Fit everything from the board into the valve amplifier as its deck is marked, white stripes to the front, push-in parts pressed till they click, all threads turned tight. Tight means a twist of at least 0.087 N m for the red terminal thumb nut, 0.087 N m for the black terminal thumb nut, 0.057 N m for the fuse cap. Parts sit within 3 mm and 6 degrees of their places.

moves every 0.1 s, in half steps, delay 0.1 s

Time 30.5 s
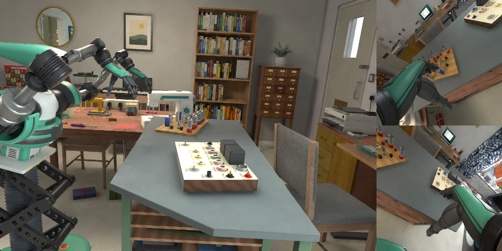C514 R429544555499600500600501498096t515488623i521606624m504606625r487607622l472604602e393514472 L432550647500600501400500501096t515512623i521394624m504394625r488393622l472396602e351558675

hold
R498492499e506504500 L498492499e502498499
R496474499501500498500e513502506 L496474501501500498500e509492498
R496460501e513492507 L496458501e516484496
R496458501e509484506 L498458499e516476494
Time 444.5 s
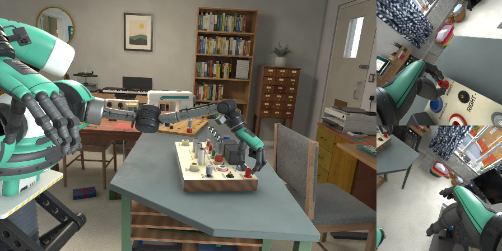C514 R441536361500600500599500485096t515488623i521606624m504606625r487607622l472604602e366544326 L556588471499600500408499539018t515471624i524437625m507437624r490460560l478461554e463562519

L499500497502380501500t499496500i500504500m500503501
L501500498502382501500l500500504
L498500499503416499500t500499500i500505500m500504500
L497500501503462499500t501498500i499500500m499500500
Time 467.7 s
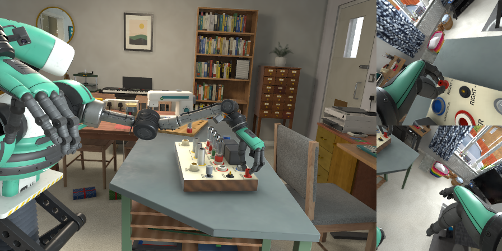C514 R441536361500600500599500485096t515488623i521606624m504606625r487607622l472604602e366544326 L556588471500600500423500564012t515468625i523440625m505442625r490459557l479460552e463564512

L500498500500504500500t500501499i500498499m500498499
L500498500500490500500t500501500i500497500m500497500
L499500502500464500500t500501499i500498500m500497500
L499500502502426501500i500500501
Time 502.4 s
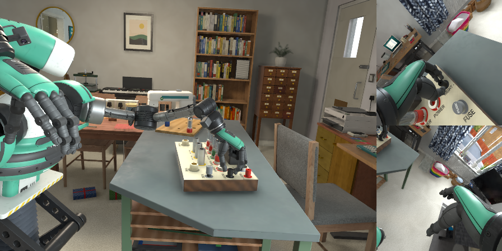C514 R441536361500600500599500485096t515488623i521606624m504606625r487607622l472604602e367544326 L540588469500600500400500509020t515471624i524436625m506436625r490459559l478459553e459563533

L498500499503388502500r500500503e523480414
L498500499503390502500t500498500i500501500m500501500r500500504l501501505
L498500499502394501500t500495500i500504500m500504500
L498500496501398503500t500498500
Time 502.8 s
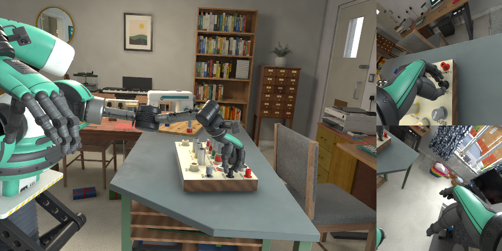C514 R441536361500600500599500485096t515488623i521606624m504606625r487607622l472604602e366544326 L540588469500600499425500434020t515471624i524436625m506436625r490460565l479461558e463560516

L498500496502422504500t501500500i500504500m500504500
L497502498503462502500i500504500m500504500
L497500501t501495499i500501500m500501500
Lt501487497i499504499m500504498r500500498l500500498
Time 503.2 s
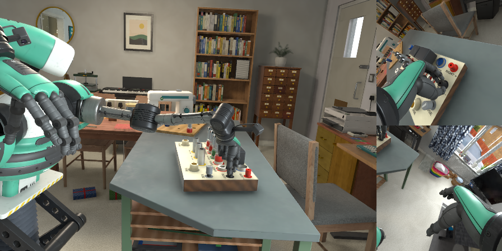C514 R441536361500600500599500485096t515488623i521606624m504606625r487607622l472604602e366544326 L540588469500600500460500408015t515470624i524441625m506440625r490460566l479461559e464555498

Lt502480494i498507497m499507496r500500497
Lt501484495r500500497l501500497
L499500502499506502500t501482494i499508497m500508497r500500497
L499498502499540502500t500489496i499505498m500505498r500500497l501499497
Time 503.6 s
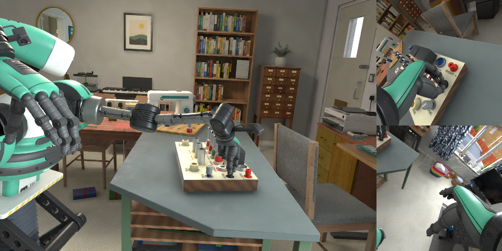C514 R441536361500600500599500485096t515488623i521606624m504606625r487607622l472604602e366544326 L540588468500600500460500408011t516466624i523441625m506440624r490460563l479461557e464555497

L501498503498578499500r500500497e502526599
L499500504498600499500i499505498r500500497l500500498
L498500503498606499500t501486495i499506498m500506497r500499497l500500498
L501498503498610499500t501484495l500500498e480516599
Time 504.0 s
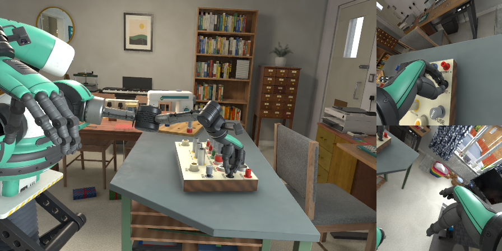C514 R441536361500600500599500485096t515488623i521606624m504606625r487607622l472604602e366544326 L540588469499600500416500445011t515467624i523441625m506440624r490460560l479460554e464560514

L501498503498610499500t501483494i499508497m500507497r500499498l500499498
L501498503498610499500
L502496501496610499500t501482494m500508497r499499498l500499499
L502496501496610499500l500499499
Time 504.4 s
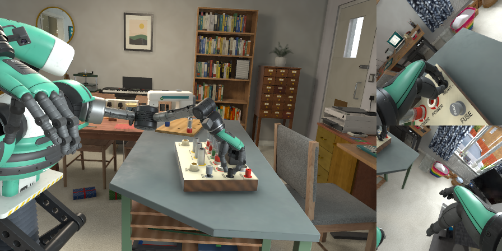C514 R441536361500600500599500485096t515488623i521606624m504606625r487607622l472604602e366544326 L540588469499600501403499523010t515466624i524441625m506440624r490459557l479459552e459563531

L502496501497610498500
L504496501497610498500
L503496499496608499500t500485495i499507498m499507497r500499500
L504496498496582499500t500494498i499503499m500503499
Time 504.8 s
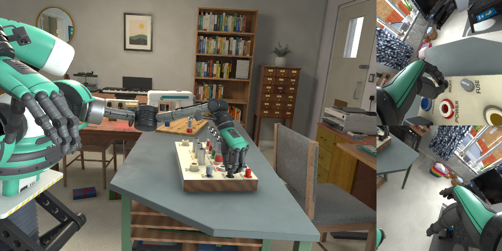C514 R441536361500600500599500485096t515488623i521606624m504606625r487607622l472604602e366544326 L540588469499600501449499586010t516466624i524441625m506440625r490458556l478458551e459563531

L502496497498546499500t500501500i499500500m500499500r500501500
L501496498498522499500i500499500r500501500
Lt499501500i500498500m500497500
L501498498500496500500t499501500i500498500m500497500
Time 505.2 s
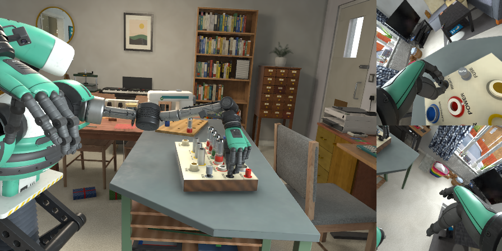C514 R441536361500600500599500485096t515488623i521606624m504606625r487607622l472604602e366544326 L540588469500600500479500598014t516469624i524439625m506439625r490459556l478458551e462559521

L500498500502484501500i500498500
L499500502502450501500t499500499e487516549
L499500502502414501500
L497500501500396500500
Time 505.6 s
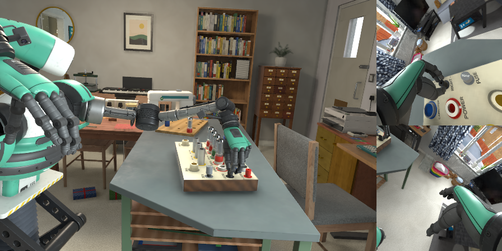C514 R441536361500600500599500485096t515488623i521606624m504606625r487607622l472604602e366544326 L541588469500600501455499589018t515470624i524437625m506436625r490459556l478458551e461560526

L497498501500390500500t500501500i500499500m500499500r500501502l500501501
L498500499499388502500r500501506l501502505
L499500497499388502500i500498500r500501505l500501504
L499498497500390500500l500501503
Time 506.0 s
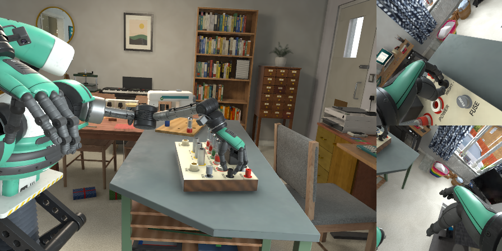C514 R441536361500600500599500485096t515488623i521606624m504606625r487607622l472604602e366544326 L540588469499600500404499529019t515470624i524436625m506436625r490460560l479460554e458563534

L499498497502390501500r500500502l500500502e523482436
L498500499503388502500r500500502
L498498499503388502500m500501500r500500504l501501504
L499498497503392502500t500497500i500504500m500504500
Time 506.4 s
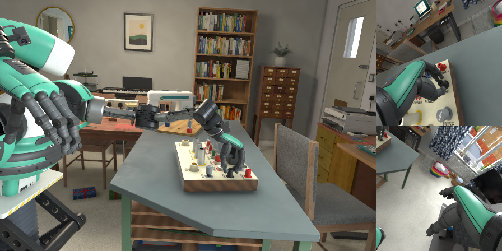C514 R441536361500600500599500485096t515488623i521606624m504606625r487607622l472604602e366544326 L540588469500600499413500451020t515471624i524435625m506435625r490460563l478460557e462560522

L498500496502398504500
L497500498502424501500t500502500i500504500m500504500
L496500499502462501500i500504500m500504500
Li500504500m500499500
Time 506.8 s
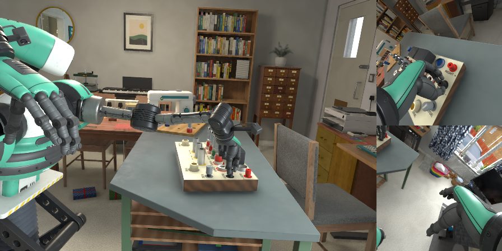C514 R441536361500600500599500485096t515488623i521606624m504606625r487607622l472604602e366544326 L540588469501600500459500409016t515471624i524439625m506439625r490460566l479461560e464555500

Lt501493499i499502499m500502499l500499499
Lt502484496i499504498m499505497r500500497l500500498
Lt502480494i498507497m499509496l501500497
Lt501489497i499505498m500505498r500500497l501499497
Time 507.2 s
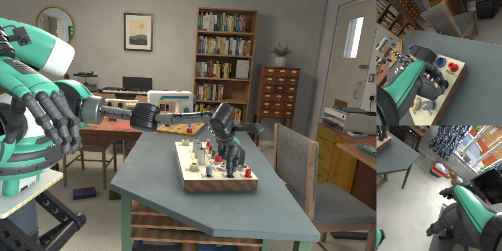C514 R441536361500600500599500485096t515488623i521606624m504606625r487607622l472604602e366544326 L540588469500600500460500408011t515467623i524440625m506441624r490460564l479461558e464555498

L498500499i499507498r500500497l501499497
Lr500500497
Lt500490497r500500497l500500498
hold
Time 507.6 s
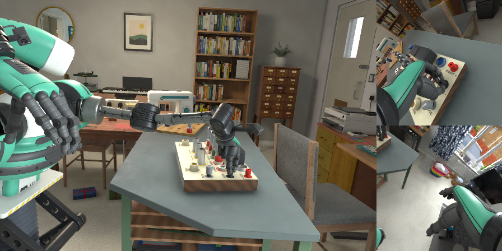C514 R441536361500600500599500485096t515488623i521606624m504606625r487607622l472604602e366544326 L540588469500600500460500408011t516467623i524440625m506441624r490460560l479460554e464555498

Lt500489497m500505498r500499497l500500498
L498500499500506500500t500486496i498509497m499507498l500499498
L500500500500540500500t501485495i498510496m499507497e504512555
L500500500498578499500r500499499l500499499
L499500502498600499500m500508496r500499499l500499499
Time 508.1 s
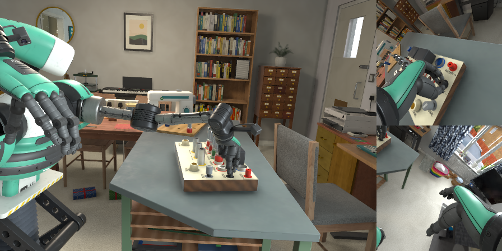C514 R441536361500600500599500485096t515488623i521606624m504606625r487607622l472604602e366544326 L540588468500600500450500414010t515466623i524441625m506441625r490459557l479459552e464556502

L499498502498606499500i498509497
L500498500498608499500e481512598
L500498500497610501500t500485495m500507497r499499499
L500498500497610501500
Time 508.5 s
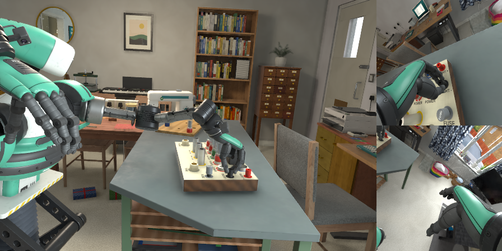C514 R441536361500600500599500485096t515488623i521606624m504606625r487607622l472604602e366544326 L540588469500600500404500473010t516466623i524441625m506442624r490458557l478459551e462561525

L501498498498610499500
L501498498497610498500
L501498498496610499500
L501496498498610499500
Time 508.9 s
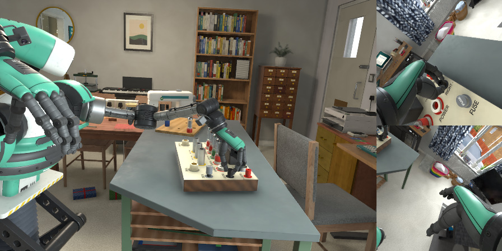C514 R441536361500600500599500485096t515488623i521606624m504606625r487607622l472604602e366544326 L540588469499600501414499551010t515466623i524441625m506442624r490458556l478458551e458563534

L502496497498608499500t500487495i498507497m500506497
L502496497497580498500t500494498i499503499m500502499
L499496497497546498500t500499500i500499500m500499500
L498496499499522497500t500500499m500498500
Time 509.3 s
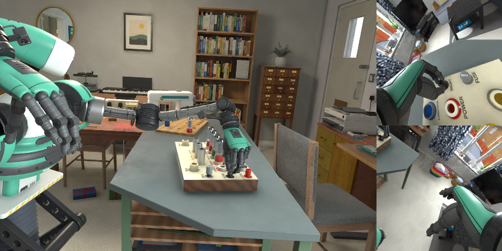C514 R441536361500600500599500485096t515488623i521606624m504606625r487607622l472604602e366544326 L540588469499600500469500595011t516468624i523441625m506443624r490458556l478458551e462560524

L499498497501510498500t499500500i500498500m500497500
L501500498502496501500t500501499i500497500m500497500
L500500500502484501500
L501500503502450501500e486516551
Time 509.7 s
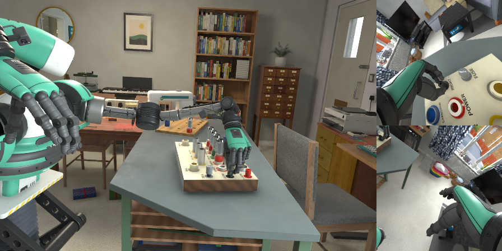C514 R441536361500600500599500485096t515488623i521606624m504606625r487607622l472604602e366544326 L540588468500600499478501598017t516471624i524439625m506440624r490458556l478458551e463559521

L499500504502414501500t499498500
L496500502502394501500
L496500499500390500500
L498500496500388500500i500499500m500498500r500502502l500501502
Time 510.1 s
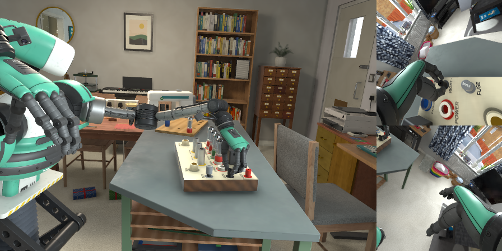C514 R441536361500600500599500485096t515488623i521606624m504606625r487607622l472604602e366544326 L540588469499600501431499572017t515470624i524437625m506439624r490458556l478458551e459562533

L499500497501388503500t500501501m500497501r500502506l500501503
L500498500502388501500i500498501l501503504
L500500500502388501500m501498501l501501505e523484436
L498500499502388501500i500499500r500500502
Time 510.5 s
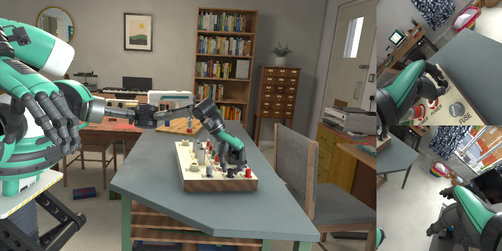C514 R441536361500600500599500485096t515488623i521606624m504606625r487607622l472604602e366544326 L540588469500600500400500499020t515471624i524436625m506436625r490460561l478460554e460561530

L498498499502390501500t500498500i500503500m500501500r500500504l500500504
L498498499503394502500t500494500i500506500m500505500
L498500499502398504500
L497500498502422504500t500497500i500505500m500505500
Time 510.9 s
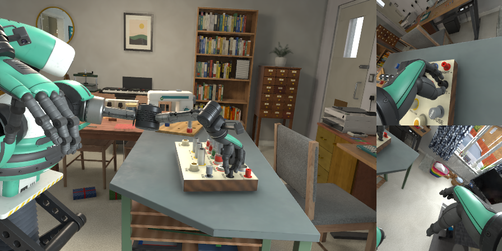C514 R441536361500600500599500485096t515488623i521606624m504606625r487607622l472604602e367544326 L540588469501600499431500428017t515469625i524438626m506437625r490460565l478461559e464558511

L497500498502462501500t501496499i500502499m500501499
L497500501502490501500t502489496i499506497m500505497r500500498l501500498
Lt503482493i498509496m499509495r500500497
Lt502483494l501499497
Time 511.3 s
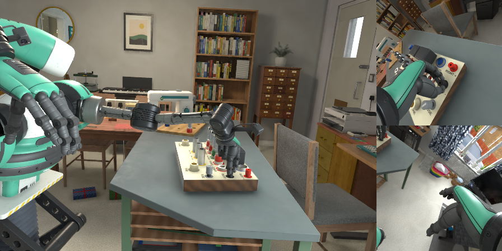C514 R441536361500600500599500485096t515488623i521606624m504606625r487607622l472604602e367544326 L540588468500600500460500408011t514466624i524441625m506439625r490460565l478461559e464555498

L498498499500522500500t502487496i499507498m500506498r500500497
L499498502500560500500m500505498r500500497l501500497e502516580
L499498502498590499500l500500498
L499498502497604501500i498507498m500506498r500499497l500500498
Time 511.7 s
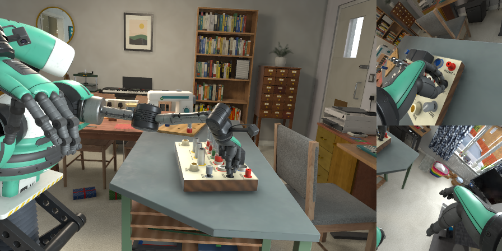C514 R441536361500600500599500485096t515488623i521606624m504606625r487607622l472604602e367544326 L540588468500600500443500418010t514465624i524441625m506440625r490460561l479460556e464556505

L501498503497610501500t502485494i498508497m500507497l500500498
L502498501498610499500t502483494i498509497m500508497r500499497l500499498e479512594
L500498500498610499500t502481493l500499498
L500498500498610499500r500499498l500499498
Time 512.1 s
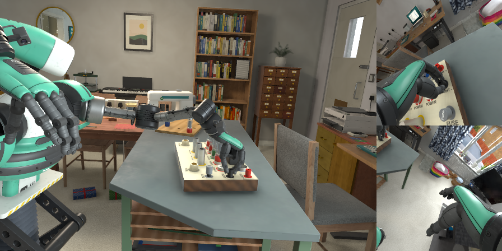C514 R441536361500600500599500485096t515488623i521606624m504606625r487607622l472604602e366544326 L540588469499600500402499482010t515466624i524442625m506441625r490459558l478460553e461560527

L503498499496612499500
L503496499496612499500
L503496499497610498500r500499499l500499499
L504496498497610498500
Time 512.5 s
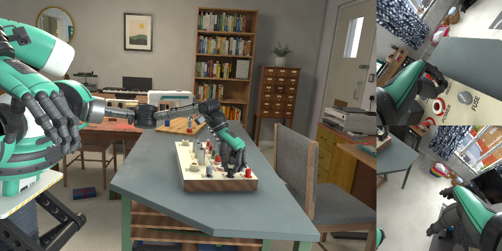C514 R441536361500600500599500485096t515488623i521606624m504606625r487607622l472604602e366544326 L540588469499600501420499560009t515465624i524442625m506440625r490458556l478459551e458562534

L502496497496596499500t501489497i499506498m500505498
L501496496496564499500t500498500i500501500m500501500r500500501l500501501
L501496496498532499500t499500500i500499500m500499500r500501501
L499496497500514500500t500500499i500498500m500498500
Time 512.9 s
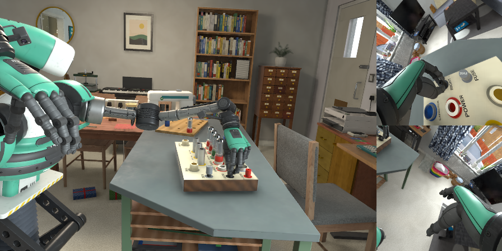C514 R441536361500600500599500485096t515488623i521606624m504606625r487607622l472604602e366544326 L540589469500600500473500596011t515467625i524442625m506441625r490457556l478458551e462559524

Lt499500499i500497500m500497500
L501498498500492500500t500501499i500497500m500496500
L501498498500468500500t500502499i500497500e491508535
L499500502502430501500
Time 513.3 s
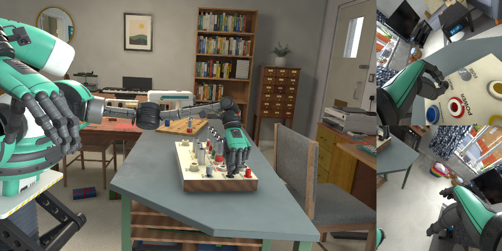C514 R441536361500600500599500485096t515488623i521606624m504606625r487607622l472604602e366544326 L540588468500600500477500597017t515470624i524439625m506438625r490458557l478459552e462559522

L498500503501402503500
L497500501499394502500
L498500499500394500500t500500501i500499500r500501502l501500501
L498500496502392501500m500499500r500501504
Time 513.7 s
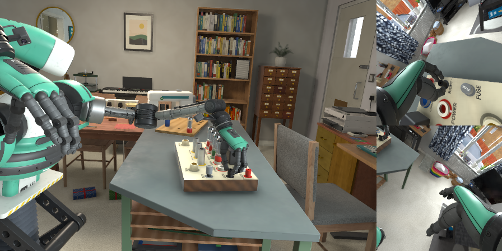C514 R441536361500600500599500485096t515488623i521606624m504606625r487607622l472604602e366544326 L540588469499600500424499565020t515471623i524437625m506436625r490458557l478459552e458561534

L498498499502390501500i499499500l501501505
L500498500500388500500r499499505
L500500500502388501500r500500505l500501503e524484427
L499500497502388501500r500501504l500500502
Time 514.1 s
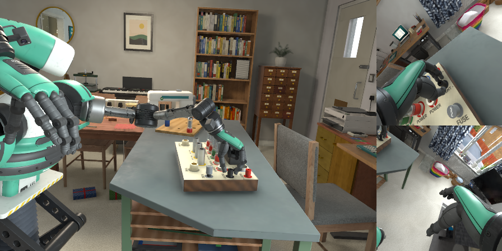C514 R441536361500600500599500485096t515488623i521606624m504606625r487607622l472604602e366544326 L540588469500600499400500491021t515471624i524436625m506435625r490459561l479460556e460560529

L499498497503390502500t500496500i500504500m500503500r500501503l501501503
L497498498502394504500t500495500i500505500m500504500
L497500498501404503500t500495500i500505500m500505500
L496500499502438501500t500495500i500504500m500505500
